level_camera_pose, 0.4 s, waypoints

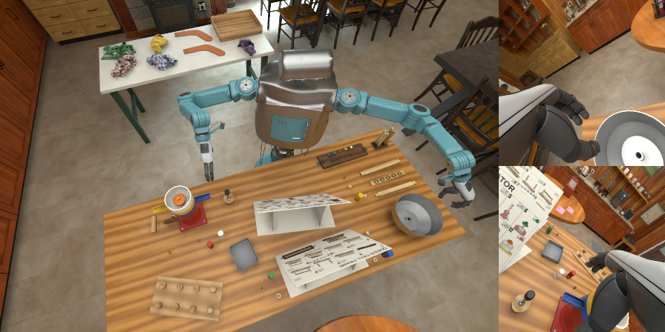R -188 895 513, 0 100 0, 7 0 -100, 96, tips 15 -27 114, 21 120 115, 5 121 116. L 835 936 355, -1 100 0, -76 -1 65, 38, tips 15 -20 124, 24 -73 125, 6 -73 125. Base. Camera 1233, -1 87 49, 100 2 0
R453724378500600500507500400096t500500500i500500500m500500500 L709734339499600500424499565038t500500500i500500500m500500500 B500500500

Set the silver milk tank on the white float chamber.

L708734339500600500424500565038 B498510497
